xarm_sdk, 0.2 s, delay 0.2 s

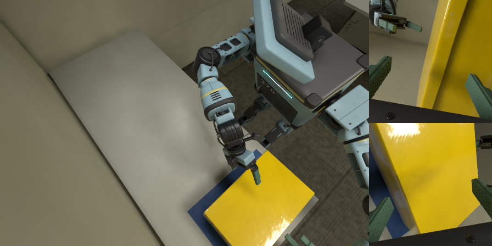R 481 212 245, -7 62 -78, -10 77 62, 109. L 447 494 164, 12 -99 -1, -1 0 -100, 103. Base. Camera 785 238 1022, -26 -38 -89, -84 54 1
right.set_servo_cartesian([480.7, 211.6, 245.3, 141.3, 0.5, -173.1])
right.set_gripper_position(845)
left.set_servo_cartesian([447.1, 493.9, 163.8, -90.3, -0.3, -172.9])
left.set_gripper_position(798)
base.move(0.0, 0.0, 0.0)

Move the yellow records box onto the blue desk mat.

right.set_servo_cartesian([481.2, 209.3, 257.1, 141.4, 0.3, -173.0])
left.set_servo_cartesian([445.7, 500.2, 195.9, -90.2, -0.2, -173.0])
left.set_gripper_position(850)
base.move(-0.1, 0.0, 0.0)
